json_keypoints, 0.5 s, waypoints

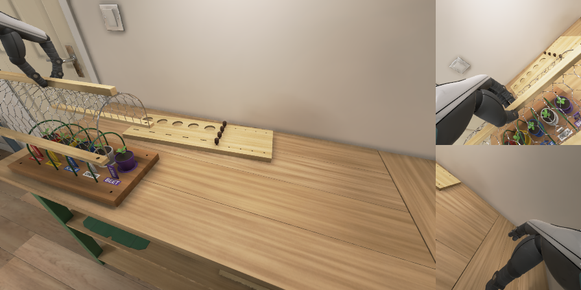R 502 -308 239, 0 0 -100, 100 0 0, 96, tips 15 -12 123, 21 106 124, 4 106 125. L 404 571 283, 1 -1 -100, -99 -15 -1, 10, tips 15 -33 124, 24 -58 126, 7 -59 125. Base. Head 27 37. Camera 207 40 417, 70 37 -61, 46 -89 0
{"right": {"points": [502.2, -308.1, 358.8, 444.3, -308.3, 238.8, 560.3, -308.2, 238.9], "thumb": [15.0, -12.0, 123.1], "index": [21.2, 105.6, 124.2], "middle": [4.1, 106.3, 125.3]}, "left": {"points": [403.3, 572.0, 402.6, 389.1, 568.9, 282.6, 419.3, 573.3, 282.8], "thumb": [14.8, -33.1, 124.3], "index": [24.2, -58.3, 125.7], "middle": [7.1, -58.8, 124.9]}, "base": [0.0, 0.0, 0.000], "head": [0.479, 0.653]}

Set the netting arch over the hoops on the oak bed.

{"right": {"points": [502.2, -308.2, 358.8, 444.2, -308.4, 238.8, 560.2, -308.3, 238.8]}, "left": {"points": [398.4, 609.0, 369.9, 390.1, 608.0, 249.8, 409.8, 611.0, 250.1], "thumb": [17.0, -54.2, 116.7], "index": [22.5, -49.0, 121.9], "middle": [6.0, -47.9, 120.0]}, "base": [0.0, 0.2, 0.000], "head": [0.477, 0.655]}
